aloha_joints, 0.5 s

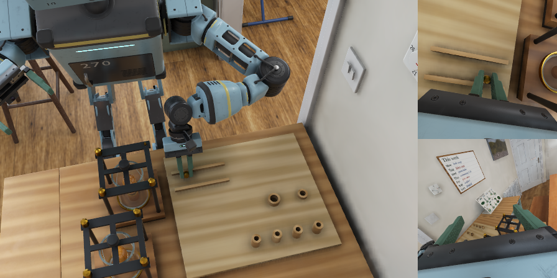R joints 91 36 -18 127 -120 71 37, 516 -144 449, 75 66 -7, 63 -75 -20, 110. L joints 96 48 -82 129 -133 87 80, 477 185 34, 46 0 -89, 2 -100 1, 17. Torso joints 397. Base. Camera 1162 147 1134, -59 9 -81, 17 99 -1
[1.677, 0.840, -1.426, 2.244, -2.321, 1.526, 1.396, 0.15, 1.592, 0.632, -0.312, 2.222, -2.099, 1.238, 0.641, 1.00, 0.397, 0.000, 0.000, 0.000]

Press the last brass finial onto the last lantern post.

[1.785, 0.854, -1.382, 2.281, -2.183, 1.566, 1.353, 0.00, 1.599, 0.631, -0.311, 2.221, -2.097, 1.241, 0.642, 1.00, 0.396, 0.000, 0.000, 0.000]
